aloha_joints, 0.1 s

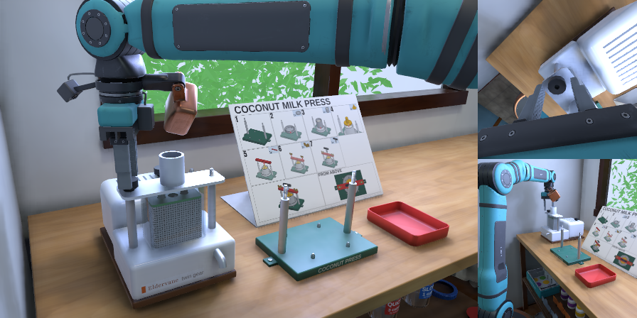R joints -41 4 87 0 89 155, 543 421 1036, 0 -1 -100, 91 -41 0, 45. Camera -53 550 1265, 83 -46 -32, -48 -88 2
[-0.720, 0.072, 1.521, -0.005, 1.548, 2.713, 0.41]

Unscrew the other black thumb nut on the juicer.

[-0.719, 0.070, 1.544, -0.002, 1.527, 2.709, 0.41]
